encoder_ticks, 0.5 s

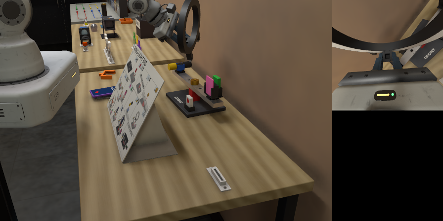R joints -51 38 120 -130 31 30, 503 401 928, 70 24 -67, -32 -74 -59, 24. Torso joints 543. Base. Camera 461 -763 1220, -3 90 -44, 100 2 -2
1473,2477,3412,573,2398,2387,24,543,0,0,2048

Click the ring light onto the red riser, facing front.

1527,2467,3459,471,2376,2203,0,543,0,0,2048
